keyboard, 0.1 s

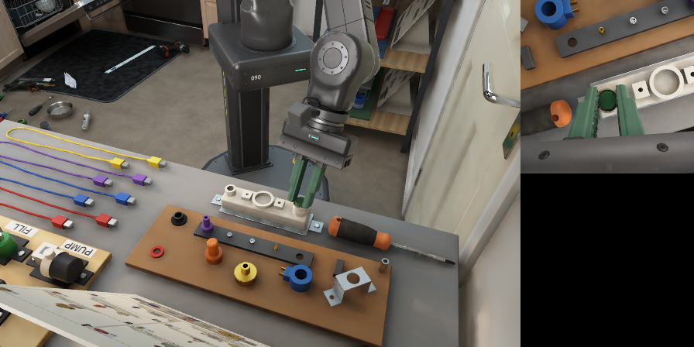R 66 459 449, -24 90 -37, -84 0 54, 17. Camera 527, 0 67 74, 100 0 0

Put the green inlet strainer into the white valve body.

> z15
